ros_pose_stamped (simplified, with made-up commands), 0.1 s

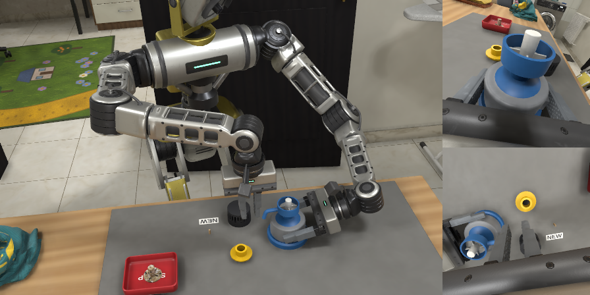R 500 -45 139, 0 0 -100, -24 -97 0, 19. L 483 50 48, -26 -92 -29, -96 27 0, 84. Base. Camera 1223 -329 866, -78 25 -58, 34 94 -6
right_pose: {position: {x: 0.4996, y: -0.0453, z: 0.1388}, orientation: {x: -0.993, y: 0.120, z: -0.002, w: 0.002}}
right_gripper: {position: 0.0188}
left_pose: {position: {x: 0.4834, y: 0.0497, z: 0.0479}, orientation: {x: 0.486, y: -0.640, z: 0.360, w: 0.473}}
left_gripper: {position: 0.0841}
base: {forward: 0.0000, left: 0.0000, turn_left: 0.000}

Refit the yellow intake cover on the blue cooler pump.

right_pose: {position: {x: 0.5024, y: -0.0701, z: 0.0958}, orientation: {x: -0.993, y: 0.117, z: -0.002, w: 0.000}}
left_pose: {position: {x: 0.4833, y: 0.0497, z: 0.0459}, orientation: {x: 0.487, y: -0.640, z: 0.359, w: 0.473}}
left_gripper: {position: 0.0741}
base: {forward: -0.0001, left: 0.0000, turn_left: 0.000}
